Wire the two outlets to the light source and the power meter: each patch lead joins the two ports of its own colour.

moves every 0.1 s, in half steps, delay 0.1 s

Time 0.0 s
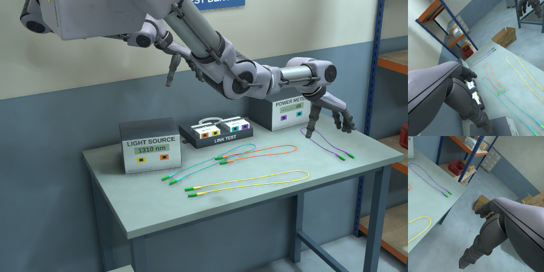C524 R583642576500600500590500543096t515488623i526605624m505606625r484606622l460602603e511575502 L479620635500600500410500457096t515512623i526395624m505394625r484394622l460398603e377559611

hold
Lt507496501i500497499m500499500
Lt537474501i501491496m500491499r500496499
Lt557443487i503475486m500478495r499486495l499495497
Lt549419466i504468477m500462483r497472485l498490493
Lt509414454i503471476m500465480r497470480l496484486
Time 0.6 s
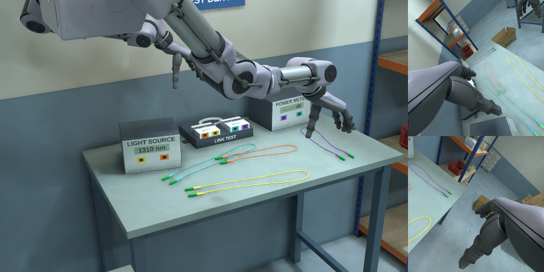C524 R583642576500600500590500543096t515488623i526605624m505606625r484606622l460602603e511575502 L479620635500600500410500457088t554487623i527384620m505383624r483388620l460397602e377559611

Lt485441465i502485486m500479484l496484484
Lm500492492r499490491
Lt488491496i500499498m500497497r499495495l499495494
Lt492495498m500497496
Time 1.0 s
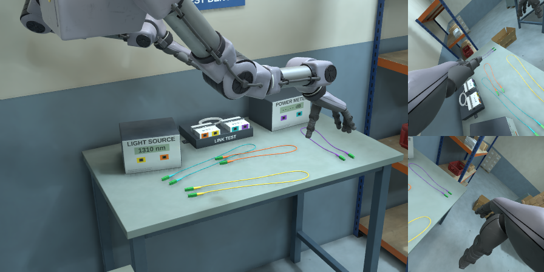C524 R583642576500600500590500543096t515488623i526605624m505606625r484606622l460602603e511575502 L479620635500600500410500457033t564401577i530357598m505349606r480358600l456380589e377559611

Rm500498500 Lm500497496r500499499
Rm500481499r501490501l500498501 Lm500500499
Rm500456485r504458494l505476507
Rm500446462r505437467l511447495 Lt501500500
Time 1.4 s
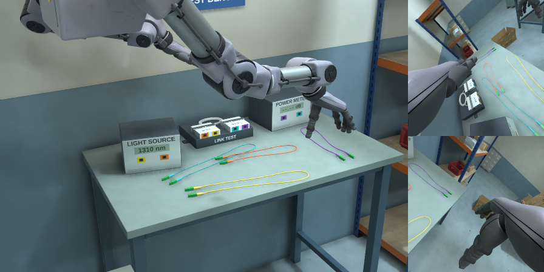C524 R583642576500600500590500543096t515488623i526605624m505600625r484604622l460601604e511575502 L479620635500600500410500457030t556396575i530357597m505346602r480355597l456381589e377559611

Ri500499500m500460457r503451447l512441467
Rm500484470r501479455l507464454 Lt499500500
Rm500496488l501491467 Lt497499500
Ri500501500m500499494r500500493l499502486
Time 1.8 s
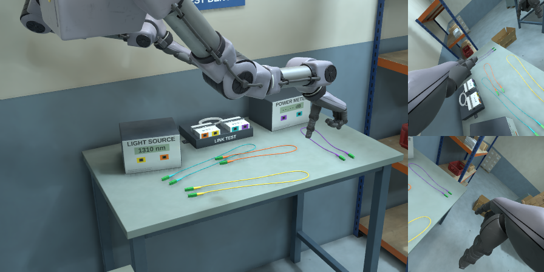C524 R583642576500600500590500543071t515488623i526604625m505544581r489540573l473537576e511575502 L479620635500600500410500457030t557397575i530357597m505347602r480355598l456381589e377559611

Ri500499501m500500496l500501494 Lt499499500
R520488497504500492500t500503501i499492501m500500497 L507500480498504494500
R553468493509502481500t500507501i499488501 L517500451497508486500
R581448485514502469500t500510501i499488500 L531496422497512478500
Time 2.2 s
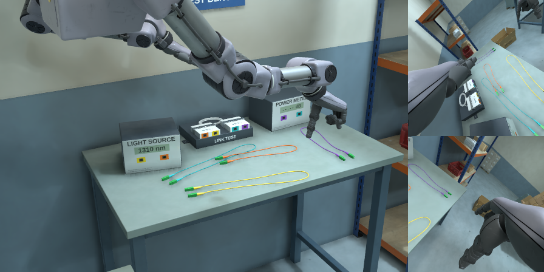C524 R584641576502600501590497543069t515488623i526601626m505544575r489540566l473538560e511576502 L480620634501600500409501458029t556396574i530357597m505347602r480355598l456381589e377560610

R597430482519502459500t500511500i499490495 L542488406498512470500t501500500
R600422474519502453500t500510498i499490491 L548472405500510464500t499500500
R594418466519500449500t500510493i499491487 L550458411504508460500
R589410455522498443500t500510489i499491489 L547448423508504460500
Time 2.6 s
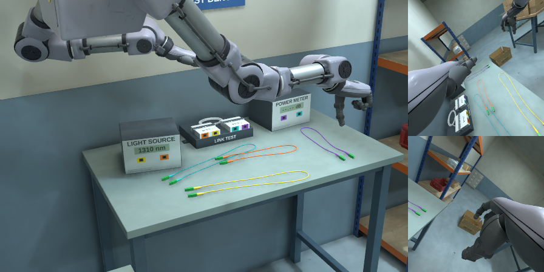C524 R605627573530595513586468539047t515502624i524585621m505543575r489540566l473538560e514577497 L489616615523597498408520466029t556396574i530357597m505347602r480355598l456381589e377576587

R578406445520496441500t500510486i499491493 L540446440510498467500
R558400439520494437500t500510491i499490498 L531448460510494473500
R542392434518490431500t500510495i499490499 L522452473507494476500
R518396437516490433500t500510499i499495500 L511468485505496484500
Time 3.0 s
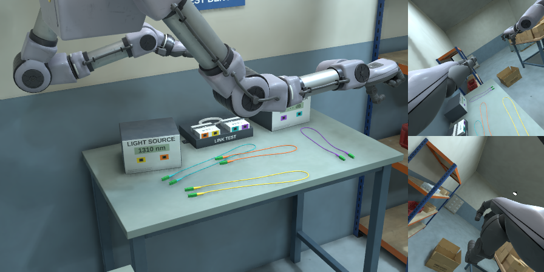C524 R623605562566570527562429534027t515516610i523572610m505543575r489540566l473538560e515582486 L499604602547588505417546468029t555396574i530357597m505347602r480355598l456381589e385588556

R495400446514488439500t500510500i499495500 L504486494
R473410450512484443500t501501499i500497499m500500499l500500499
R447418455510474442500t501508496i499488494m500500497r500501498l500500498
R418430463508464442500t500497500i500499500m500500499r500501500l500499500
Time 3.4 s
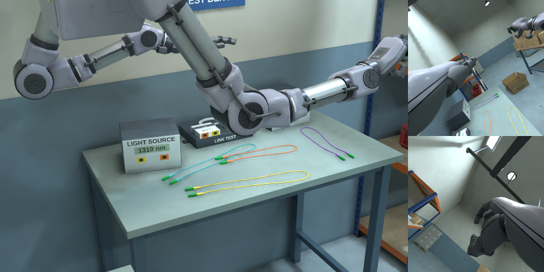C524 R624582551586530540519406529012t516526609i522565610m505544574r489540566l473538560e514586474 L501600600553585508421552468029t555396574i530357597m505347602r480355598l456380589e388589549

R391454483505454452500t499500501m500500501l500500501 L500500500
R374482498498450466500i500503502r500500501l500500501
R380520501489456489500t501509497i499492496m500500499r500500498l500501498
R390548493480462507500t500501500i500501500m500500501r500499500l500500499 Ll499498497
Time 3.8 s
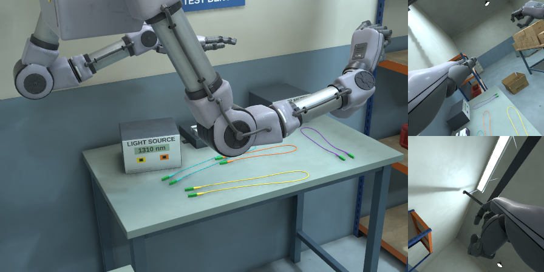C524 R602571547575500566477406525011t515527608i522563609m505543574r489541566l473538560e506592463 L501600600553585508421552468029t555396574i530357597m505347602r480355598l456380589e388589550

R403562482473468520500t500501501m500500501l500500501
R418564473470478526500m500500501r500500501
R430560462470486532500i500502501l500500501
R439554452472494534500
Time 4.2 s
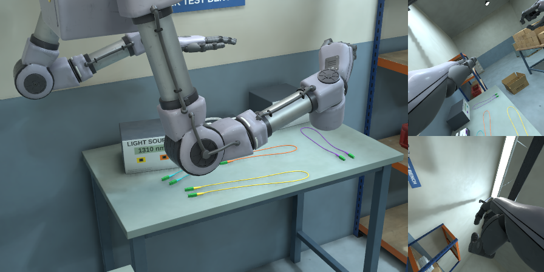C524 R580583544556521580481409537008t516530608i522563609m505543575r489540566l473538560e490597455 L501600600553585508421552468029t555396574i530357597m505347602r480355598l456380589e388589550

R449544443474502536500
R454538435476510537500
R462526430478516537500
R469516422482522537500
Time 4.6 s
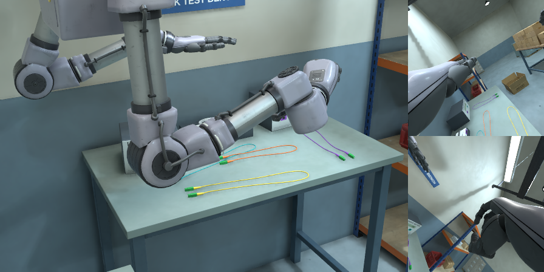C524 R567595531547551573505417555008t516530609i522564609m505543575r489540566l473538560e473598447 L501600600553585508421552468029t555396574i530357597m505347602r480355598l456380589e388589550

R471506416486528535500
R473500412488534533500
R475490410490538531500
R477486412494540528500
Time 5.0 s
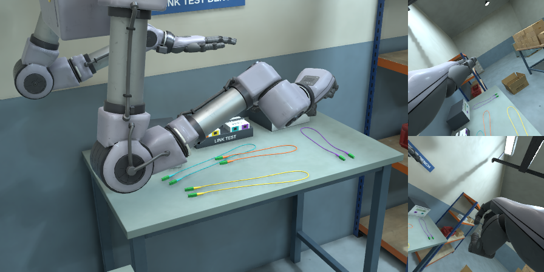C524 R560597512543570557537429560008t516530609i522564609m505543575r489540566l473538560e459595439 L501600600553585508421552468029t555396574i530357597m505347602r480355598l456380589e387589550

R481498419494540526500
R482514427495538524500
R486522439497532520500
R489522455497524514500
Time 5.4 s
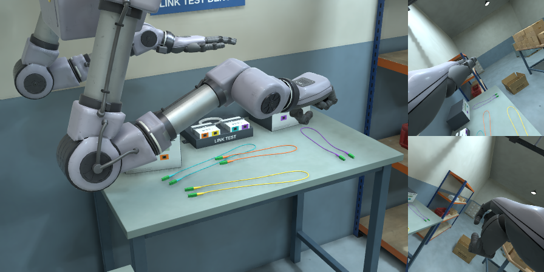C524 R556597494541581541566442547008t516530609i522564609m505543575r489540566l473538560e447591434 L501600600553585508421552468029t555396574i530357597m505347602r480355598l456380589e387589550

R495514476498514508500
R498506492
hold
hold
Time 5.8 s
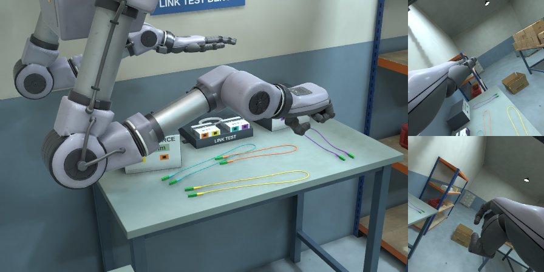C524 R554600487540584536575447540008t516530609i522564609m505543575r489540566l473538560e443589432 L501600600553585508421552468029t555396574i530357597m505347602r480355598l456380588e388589550

hold
B502498504
B506494510
B511489516
B515485523
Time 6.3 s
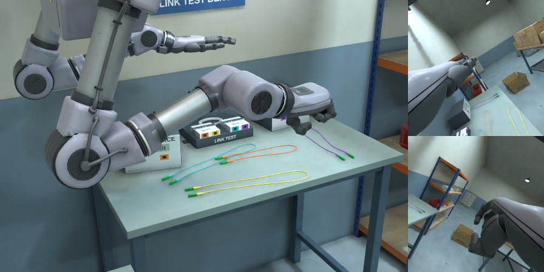C524 R556600489540584536575447541008t516530609i522564609m505543575r489540566l473538560e445589432 L501600600552585509421552467029t555396574i530357597m505347602r480355598l456380588e388589548

B519481529
B522477536
B526474541
B531471548
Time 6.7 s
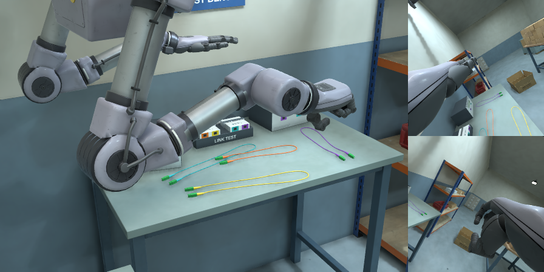C524 R567600495537584539571447547008t516530609i522564609m505543575r489540566l473538560e461589429 L503600601552585513424552460029t555396574i530357597m505347602r480355598l456380588e395589540

R502498500 B534468551
B537465557
B540462562
B543459567
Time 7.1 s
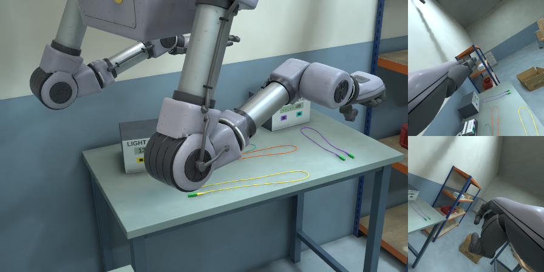C524 R586600508530584544563448558008t516530609i522564609m505543575r489540566l473538560e492589428 L506600604549585521432552449029t555396574i530357597m505347602r480355598l456380588e409589527

B546457570
B548455573
B551454576
B551454577
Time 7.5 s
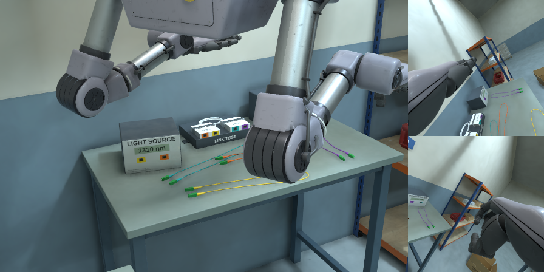C524 R611600535519584550547447571008t516530609i522564609m505543575r489540566l473538560e543589436 L510600609543585532446552434029t555396574i530357597m505347602r480355598l456380588e437589509

B553452580
B554451582
B555450582
B555450583
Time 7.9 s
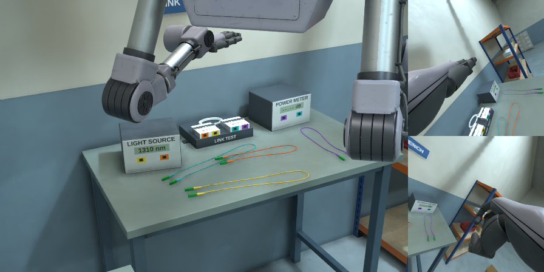C524 R626600563508584553531448579008t516530609i522564609m505543575r489540566l473538560e577589449 L512600614535585540461552424029t555396574i530357597m505347602r480355598l456380588e459588502

B555450583
B554451582
Ll500498498 B552453579
B551454576
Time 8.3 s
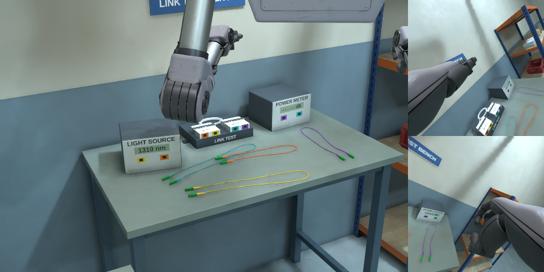C524 R637600600494584553510447584008t516530609i522564609m505543575r489540566l473538560e617589477 L514600620524585548481552417029t555396574i530357597m505347602r480355598l456379588e490588499

B549455574
B547456572
Ll500500499 B545458568
B542460565
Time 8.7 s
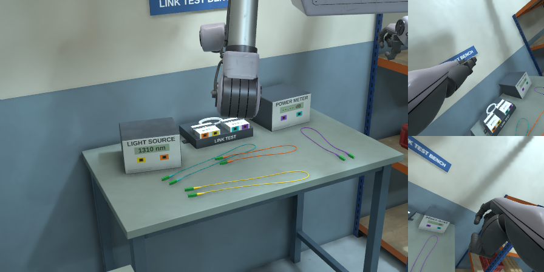C524 R638600634482584550491447585008t516530609i522564609m505543575r489540566l473538560e647589511 L514600626512585552501552415029t555396574i530357597m505347602r480355598l456378586e518589502

B540462562
Ll500500499 B537465557
Ll500500499 B534468552
Ll500500499 B530471547
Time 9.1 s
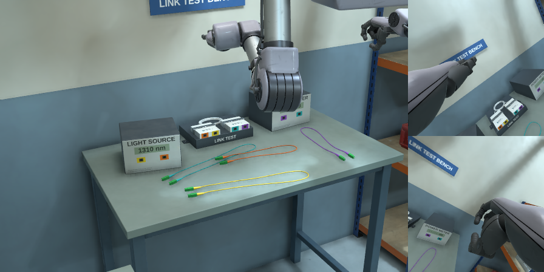C524 R633600662473584546475447581008t516530609i522564609m505543575r489540566l473538560e665589542 L513600631503585553516552416029t555396574i530357597m505347602r480355598l456380588e540589510

Ll499497496 B526475540
B522478535
B518482528
B513486522
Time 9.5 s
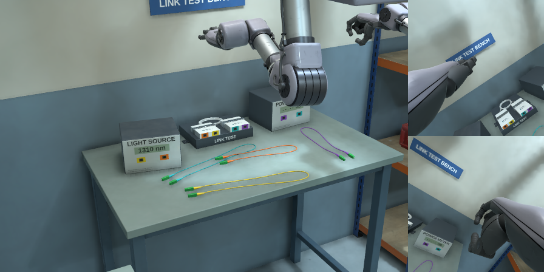C524 R627600681467584542465447577008t516530609i522564609m505543575r489540566l473538560e674589566 L511600635496585553527552419029t555396574i530357597m505347602r480355598l456381589e554589518

B509490516
B506494509
hold
hold
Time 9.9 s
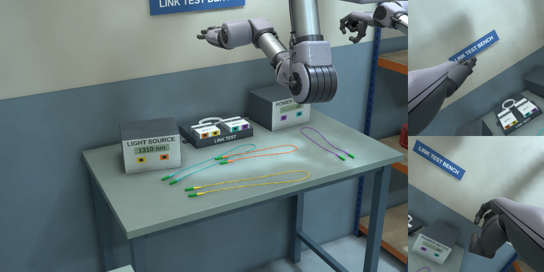C524 R624600687465584541461447576008t516530609i522564609m505543575r489540566l473538560e677589575 L511600636493585553531552421029t555396574i530357597m505347602r480355598l456380589e559589522

hold
hold
hold
R500502500 L500502500
R500508500e500508500 L500508500e500508500
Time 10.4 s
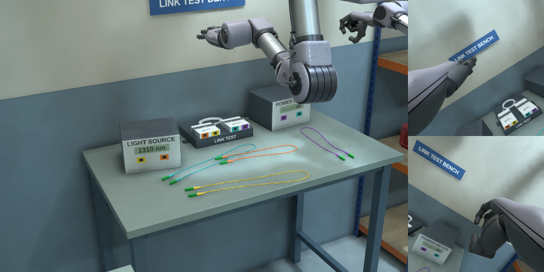C524 R624600687465584541461447576008t516530609i522564609m505543575r489540566l473538560e677589575 L511600636493585553531552420029t555396574i530357597m505347602r480355598l456380588e559589522

R500520500e500520500 L500520500e500520500
R500532500e500534500 L500532500e500534500
R500540500e500540500 L500540500e500540500
R500550500e500542498 L500550500e502542498
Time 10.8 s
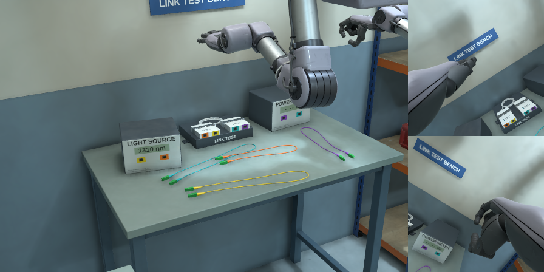C524 R624604687465584541461447576008t516530609i522564609m505543575r489540566l473538560e677593575 L511604636493585553531552420029t555396574i530357597m505347602r480355598l456380588e559593522

R500552500e500540498 L500552500e502540498
R500548500e500540498 L500546500e502540500
R500538500e500540500 L500538500e500540500
R500536500e500540500 L500536500e500540500
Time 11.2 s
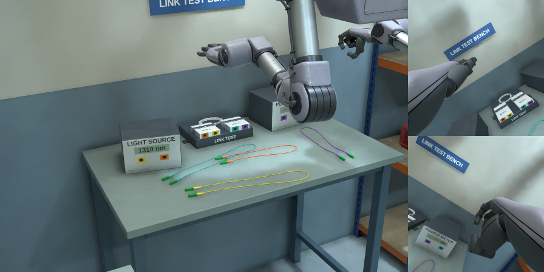C524 R624615687465584541461447576008t516530609i522564609m505543575r489540566l473538560e677602575 L510615636493585553531552420029t555396574i530357597m505347602r480355598l456380588e560602522

R500538500e500540500 L500540500e500540500
R500542500e500540500 L500542500e500540500
R500538500e500540500 L500538500e500540500
R500538500e500540500 L500538500e500540500
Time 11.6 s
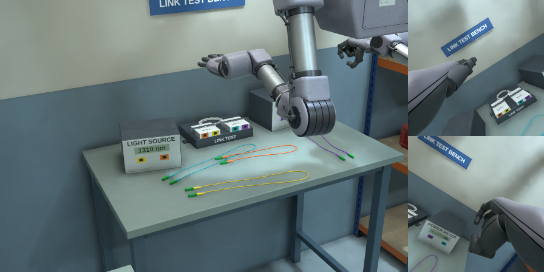C524 R624624687465584541461447576008t516530609i522564609m505543575r489540566l473538560e677610575 L510624636493585553531552421029t555396574i530357597m505347602r480355598l456380588e560610522

R500538500e500540500 L500538500e500540500
R500540500e500540500 L500540500e500540500
R500540500e500540500 L500540500e500540500
R500538500e500540500 L500538500e500540500
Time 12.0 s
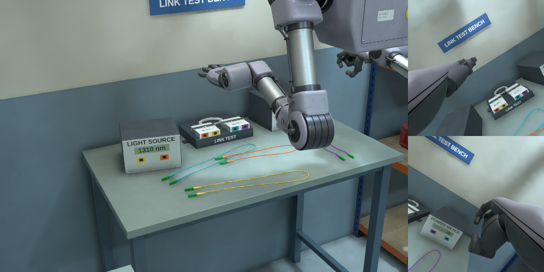C524 R624632687465584541461447576008t516530609i522564609m505543575r489540566l473538560e677619575 L510632636493585553531552421029t555396574i530357597m505347602r480355598l456380588e560619522

R500540500e500542500 L500540500e500542500
R500534500e500540502 L500534500e498540500
R500528500e502540502 L500528500e496540502
R500512500e502524502 L500512500e498524502
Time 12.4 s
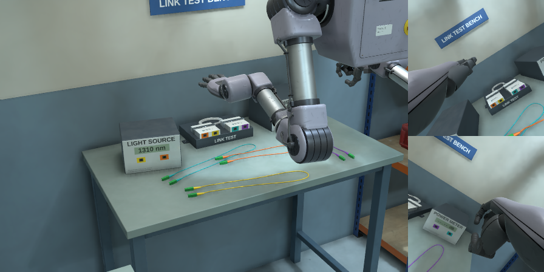C524 R624641687465584541461447576008t516530609i522564609m505543575r489540566l473538560e677628575 L511641636493585553531552420029t555396574i530357597m505347602r480355598l456380588e560628522

hold
hold
hold
hold
